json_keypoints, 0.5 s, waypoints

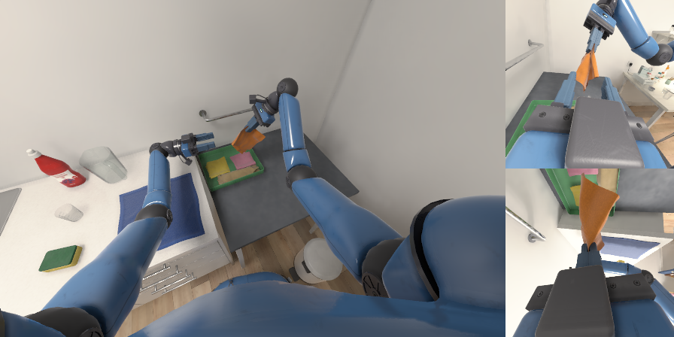R 687 -98 1123, 13 61 -78, -92 -21 -32, 3. L 677 68 1091, 6 -100 7, -100 -6 -1, 50. Base. Head -10 52. Camera 104 -13 1596, 60 -11 -79, -17 -98 0
{"right": {"points": [671.0, -171.7, 1217.0, 697.7, -96.0, 1127.1, 676.3, -100.9, 1119.5]}, "left": {"points": [669.0, 187.5, 1082.4, 641.9, 65.8, 1090.7, 711.4, 70.3, 1091.2]}, "base": [0.0, 0.0, 0.000], "head": [-0.176, 0.909]}

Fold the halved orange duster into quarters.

{"right": {"points": [660.3, -176.3, 1222.2, 687.8, -89.0, 1143.7, 664.0, -89.2, 1138.9]}, "base": [-0.2, -0.1, 0.000]}
